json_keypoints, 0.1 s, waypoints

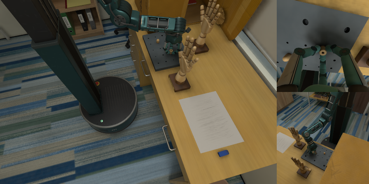R 492 -64 795, 0 0 -100, -33 -94 0, 16, tips 0 -17 152, 15 8 153, -14 8 153. Base. Camera 163 -687 1512, 8 48 -87, 97 -23 -3
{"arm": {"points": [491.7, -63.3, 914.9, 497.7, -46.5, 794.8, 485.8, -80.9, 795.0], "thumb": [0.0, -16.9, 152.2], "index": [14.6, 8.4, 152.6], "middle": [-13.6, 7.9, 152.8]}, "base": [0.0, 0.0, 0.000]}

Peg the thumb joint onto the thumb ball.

{"arm": {"points": [491.7, -62.3, 915.3, 495.6, -53.6, 795.2, 488.6, -73.8, 795.4], "thumb": [0.0, -6.2, 147.4], "index": [0.9, 0.6, 144.9], "middle": [0.1, 0.0, 145.0]}, "base": [0.4, 0.0, 0.000]}
